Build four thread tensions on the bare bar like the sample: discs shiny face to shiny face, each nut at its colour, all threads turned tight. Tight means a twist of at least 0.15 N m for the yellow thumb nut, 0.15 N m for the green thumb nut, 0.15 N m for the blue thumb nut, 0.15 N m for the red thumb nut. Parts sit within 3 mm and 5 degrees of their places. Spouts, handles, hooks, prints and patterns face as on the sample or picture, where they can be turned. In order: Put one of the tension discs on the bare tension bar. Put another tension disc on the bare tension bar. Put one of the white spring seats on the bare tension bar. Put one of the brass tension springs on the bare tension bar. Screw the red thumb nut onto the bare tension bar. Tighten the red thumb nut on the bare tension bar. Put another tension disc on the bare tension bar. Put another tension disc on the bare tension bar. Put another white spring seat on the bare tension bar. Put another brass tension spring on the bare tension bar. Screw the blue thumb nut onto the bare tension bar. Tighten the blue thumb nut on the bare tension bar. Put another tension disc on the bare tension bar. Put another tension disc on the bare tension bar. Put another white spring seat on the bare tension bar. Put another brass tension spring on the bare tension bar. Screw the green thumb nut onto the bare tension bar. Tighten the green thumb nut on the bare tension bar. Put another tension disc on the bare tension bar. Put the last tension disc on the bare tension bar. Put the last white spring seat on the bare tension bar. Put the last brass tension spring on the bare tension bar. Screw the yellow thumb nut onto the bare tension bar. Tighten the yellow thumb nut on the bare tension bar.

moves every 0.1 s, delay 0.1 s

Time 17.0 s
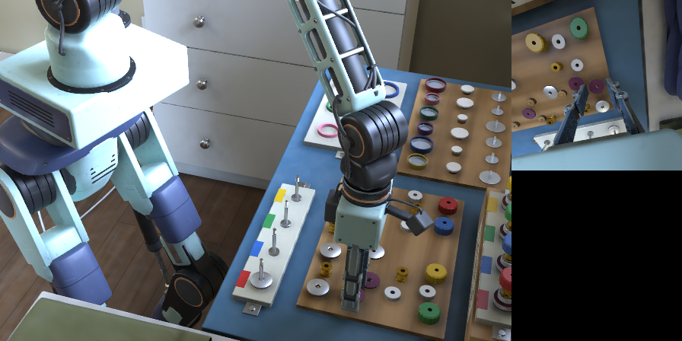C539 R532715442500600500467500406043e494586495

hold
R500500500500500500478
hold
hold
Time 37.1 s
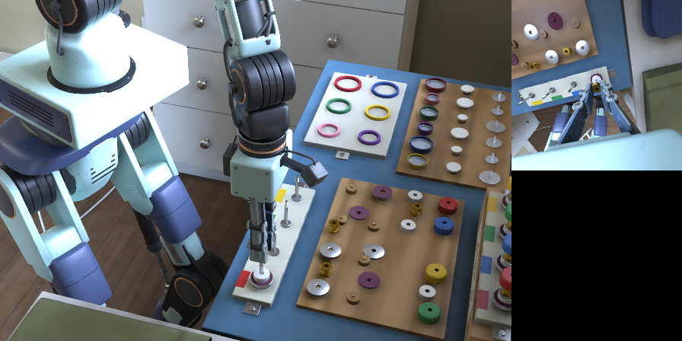C539 R498701451500600500467500406017e473564502

R499504500
R500504500
R501504500
R500506500
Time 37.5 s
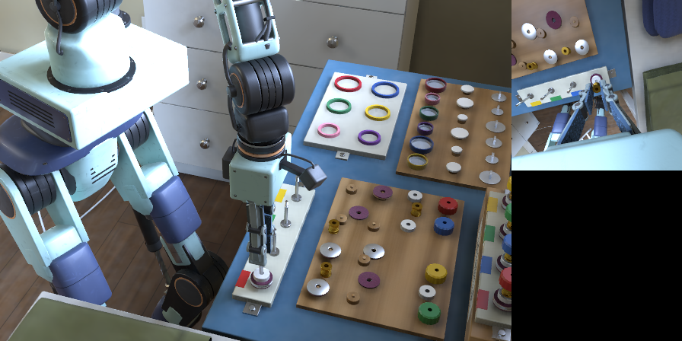C539 R497703451500600500466500406017e473565501

R500511500
R500515500
R500515500
R500512501
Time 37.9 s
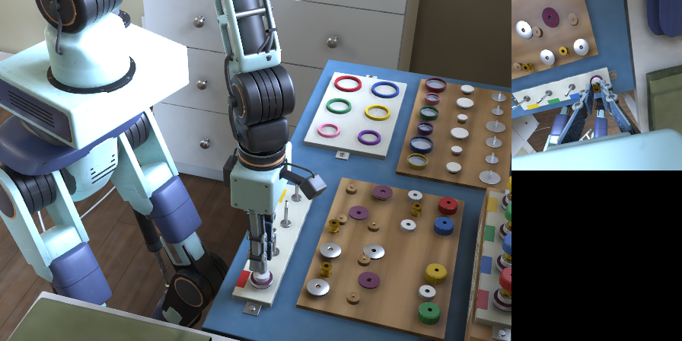C539 R497707451500600500467500406017e475567499

R500507500
hold
hold
R500500500
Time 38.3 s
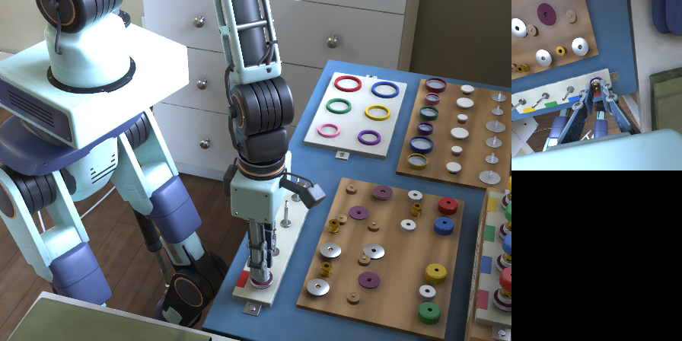C539 R497710451500600500467500406017e476569497

hold
hold
hold
R500500500500500500510
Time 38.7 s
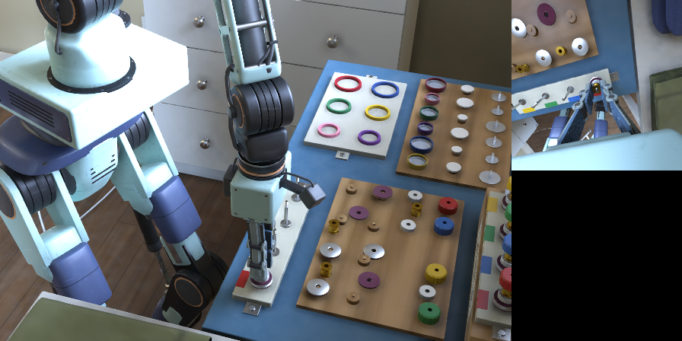C539 R497710451500600500467500406017e476569497

R500500500500500500508
hold
hold
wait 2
R500495500
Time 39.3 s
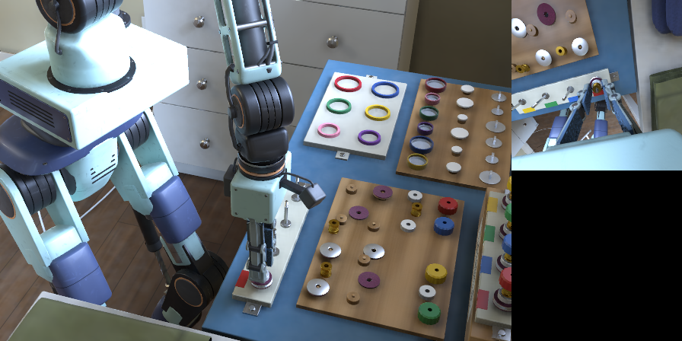C539 R497710451500600500467500406025e476569497

R502489500500500500516
R506481501
R512476504
R525482513
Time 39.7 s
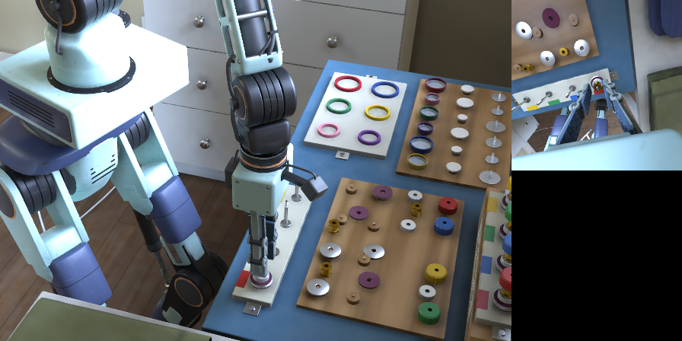C539 R499706451500600500466500406032e475566500

R538491520
R544499524
R545501525
R545501526
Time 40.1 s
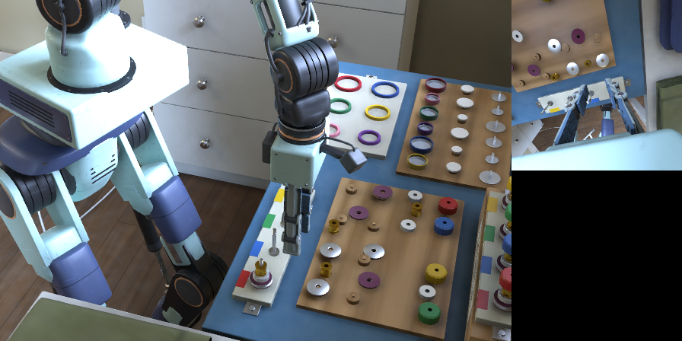C539 R513701458500600500467500406041e479566507

R545502525
R545503525e521514516
R545504525
R544506525
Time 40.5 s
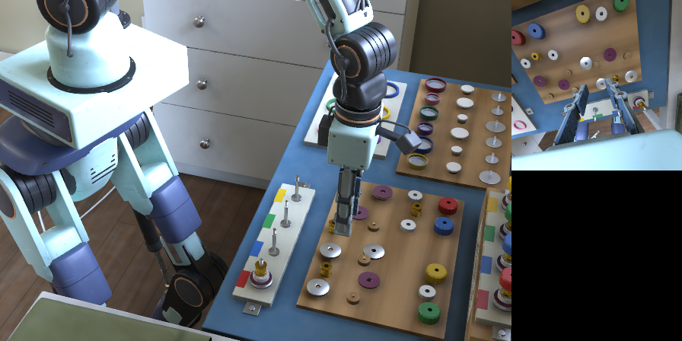C539 R534701469500600500467500406041e488572514

R544508524
R544510524
R544510524
R544510525
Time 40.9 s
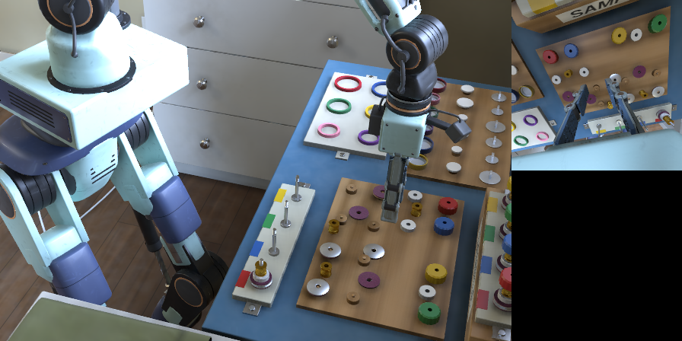C539 R554705479499600500466500406041e497581519

R542510523
R537509521
R532508517
R522505512
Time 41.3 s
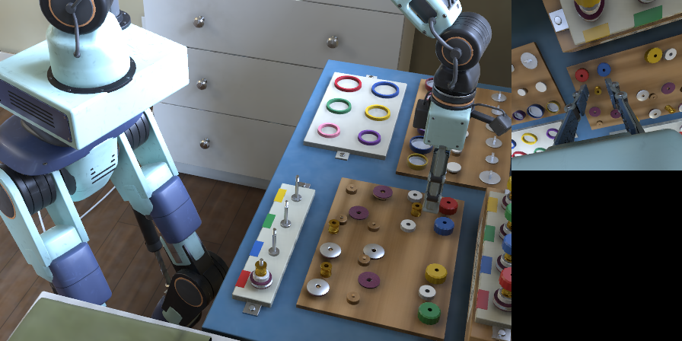C539 R572709489499600500467500406041e506593522

R514503507
R507501503
hold
hold
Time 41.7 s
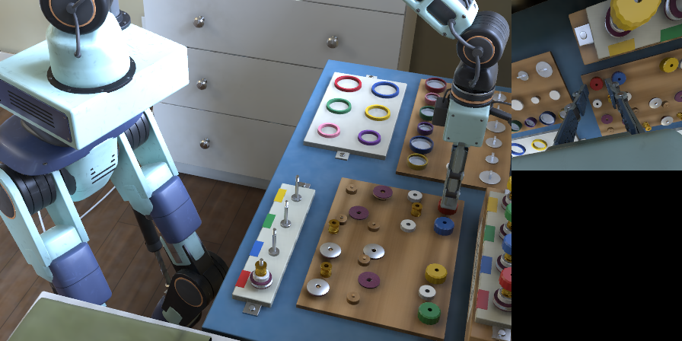C539 R580711492500600500467500406041e509598523

R500500500
hold
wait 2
R499503500
R499507500
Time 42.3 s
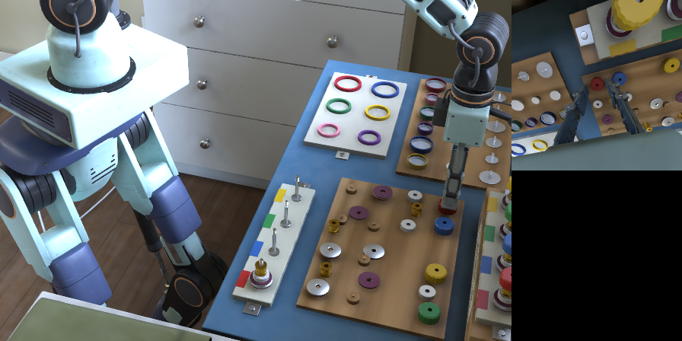C539 R580711492500600500467500406041e509598523

R499511500
R500512500
R500510500
R500507500
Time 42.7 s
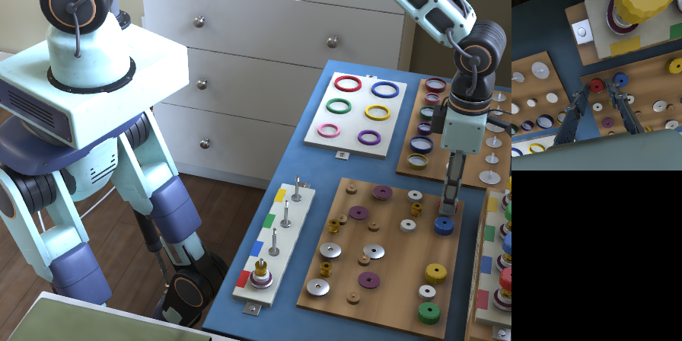C539 R579715492500600500467500406041e510600523

Re502503503
hold
hold
R500500500500500500478
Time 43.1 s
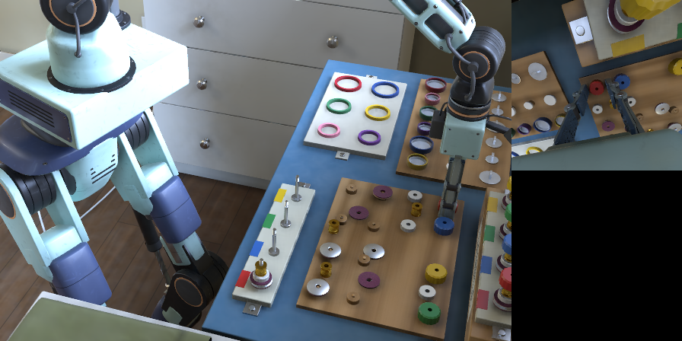C539 R579717492500600500467500406041e511601524

hold
hold
hold
hold
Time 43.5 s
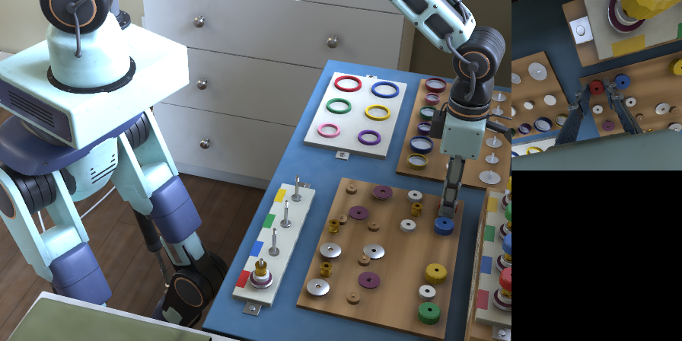C539 R579717492500600500467500406031e511601524

hold
hold
hold
R500494500
R499487499
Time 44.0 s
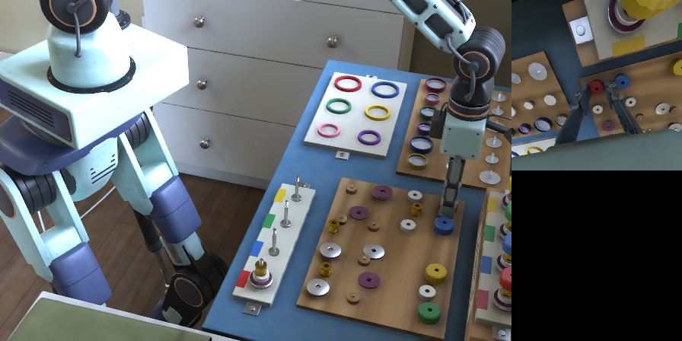C539 R579717492500600500467500406031e511601524

R496479498
R491475495
R479477488
R465483480
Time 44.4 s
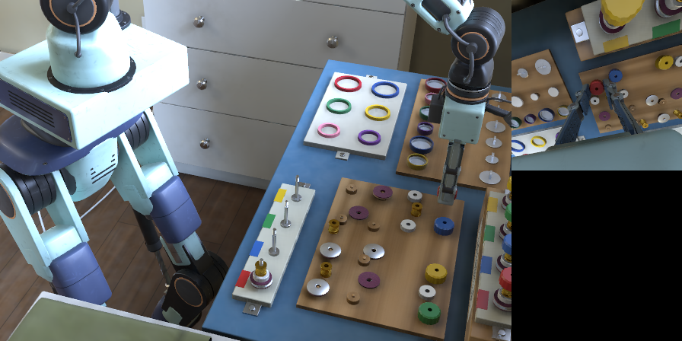C539 R576707491501600500467500406031e508595524

R457489476
R455493476
R455495476
R455494476e481479492
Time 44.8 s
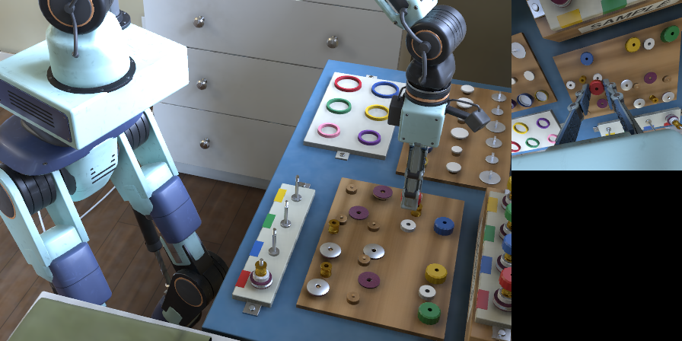C539 R557703481501600500467500406031e499582520

R455494475e481481492
R455494476
R455494475
R456494475
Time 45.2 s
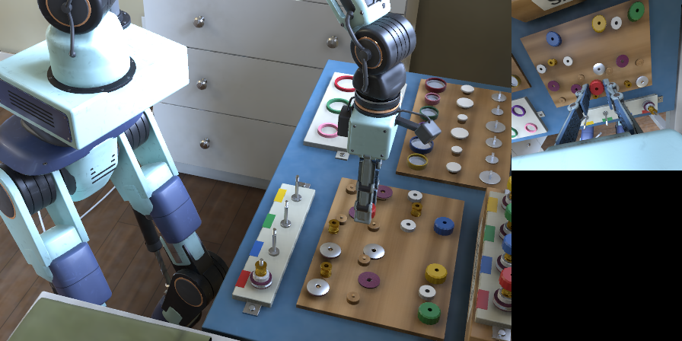C539 R537700471501600500467500406031e489572516

R455496475
R455497476
R455499475
R456502476
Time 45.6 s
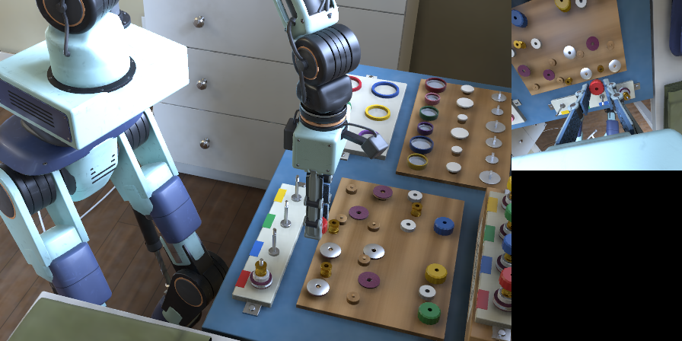C539 R516698461501600500467500406031e479566510

R461505479
R467506482
R478505487
R486503493
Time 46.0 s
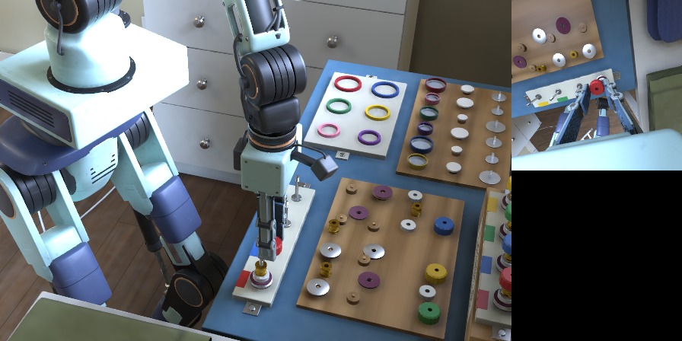C539 R500700452501600500467501406031e473564503

R493501497
hold
R500500499
hold
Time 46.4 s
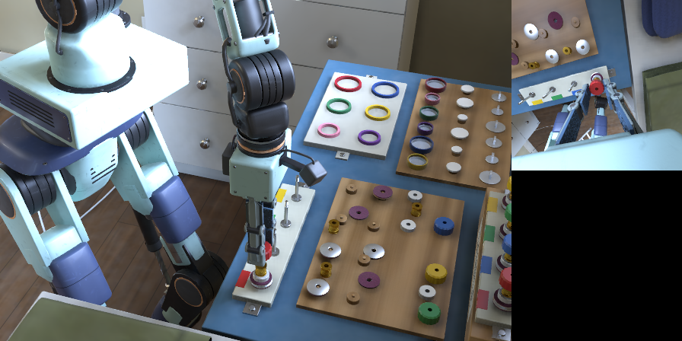C539 R497701451500600500467500406031e472564502

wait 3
R500501500
R500504500e505502501
R501505500
R501506500
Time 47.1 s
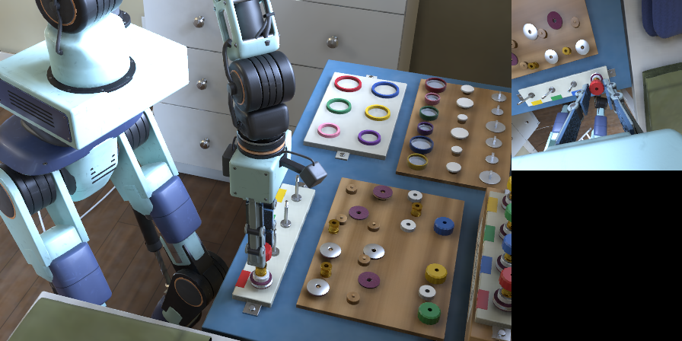C539 R497702451500600500467500406031e473564502

R500506500
R500506500
R500505500
R500503500
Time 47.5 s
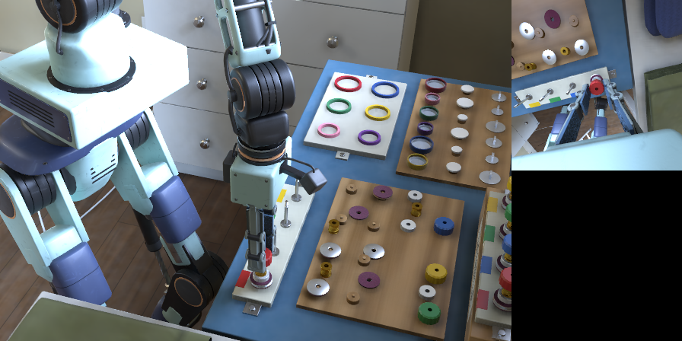C539 R497704451500600500467500406031e474566500

hold
hold
R500501500500513500500
R500501500500529500500
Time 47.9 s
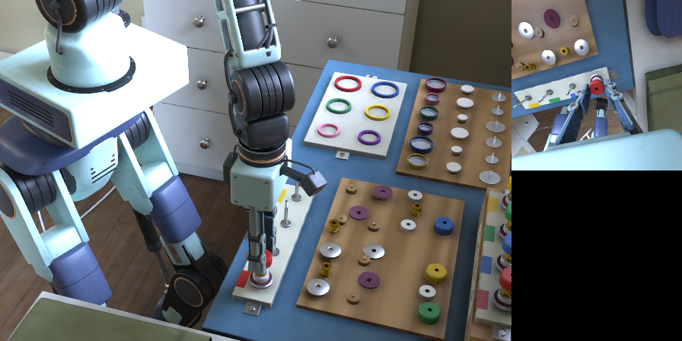C539 R497705451500600500464500407031e474566500

R500501500500541500500
R500501500500550500500
R500501500500554500500
R500502500500554500500e517508514
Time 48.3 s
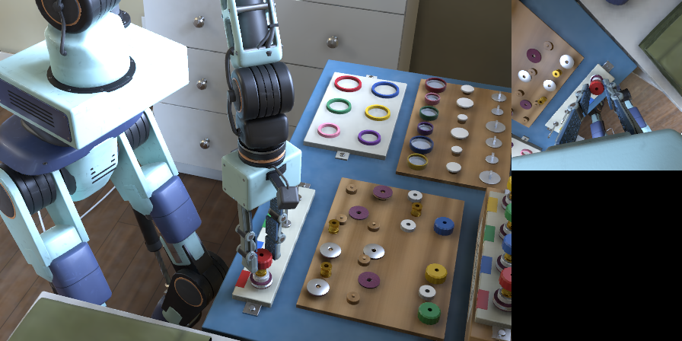C539 R498705451500600500414500448031e478567504

R500502500500554500500
R500502500500555500500
R500502501500554500500
R500502501500554500500
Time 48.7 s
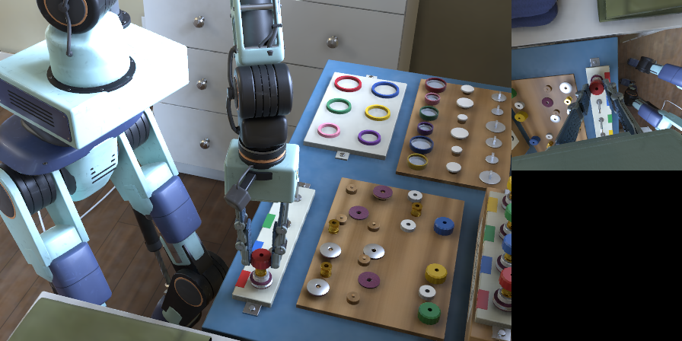C539 R498705451500600500404500528031e485570510

R499502501500554500500e517513514
R499502501500555500500
R499502501500554500500
R499502501500555500500
